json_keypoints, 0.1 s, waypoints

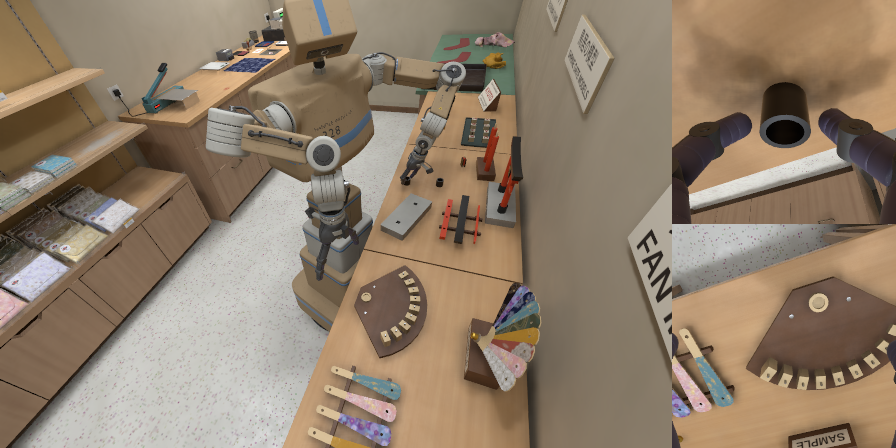R 399 -391 250, 0 0 -100, 0 100 0, 126, tips 0 -74 146, 0 74 147. L 217 267 29, -31 4 -95, -13 -99 0, 41, tips 0 30 146, 0 -28 146. Base. Camera 788 -749 885, -52 49 -70, 75 66 -10
{"right": {"points": [399.4, -390.9, 370.3, 399.2, -463.8, 250.2, 399.2, -317.7, 250.4], "thumb": [0.0, -74.4, 146.1], "index": [0.0, 73.6, 146.7]}, "left": {"points": [254.2, 261.4, 142.8, 213.0, 236.5, 28.8, 220.9, 297.1, 29.0], "thumb": [0.0, 29.8, 146.0], "index": [0.0, -27.9, 146.2]}, "base": [0.0, 0.0, 0.000]}

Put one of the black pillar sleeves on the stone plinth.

{"right": {"points": [399.3, -390.8, 370.3, 399.2, -463.8, 250.2, 399.2, -317.7, 250.3]}, "left": {"points": [252.7, 263.1, 140.4, 212.2, 235.8, 26.2, 220.3, 299.8, 26.2], "thumb": [0.0, 31.1, 146.2], "index": [0.0, -30.2, 146.5]}, "base": [0.4, -0.5, 0.000]}
